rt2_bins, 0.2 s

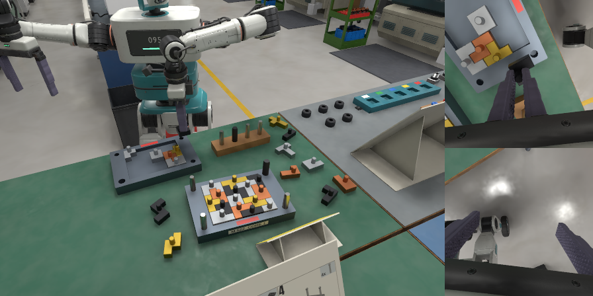R 360 -371 219, 0 -1 -100, -26 -97 1, 128. L 434 112 109, -1 1 -100, -100 -3 1, 13. Base. Camera 1211 238 638, -78 0 -63, 2 100 -2

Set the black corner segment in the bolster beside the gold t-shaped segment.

0 128 128 128 128 128 128 0 145 98 125 128 128 128 255 128 128 128
